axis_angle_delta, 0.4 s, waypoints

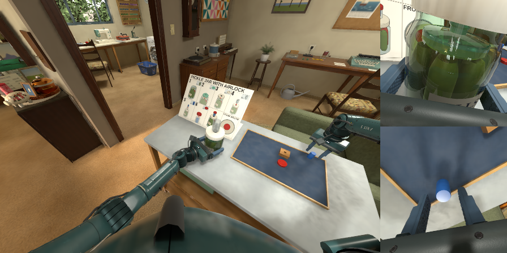R 428 -673 850, 6 -8 -99, 89 46 1, 44. L 535 -185 860, 43 -90 -8, -90 -43 0, 96. Base. Camera 113 -9 1369, 74 -8 -67, -11 -99 0

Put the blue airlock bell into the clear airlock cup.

right position: 0.0 0.0 0.0; gripper: 1.3
left position: 0.0 0.0 0.0; rotation: 0.63 0.47 -0.62 0.1; gripper: 8.7
base: 0.0 0.0 0.0
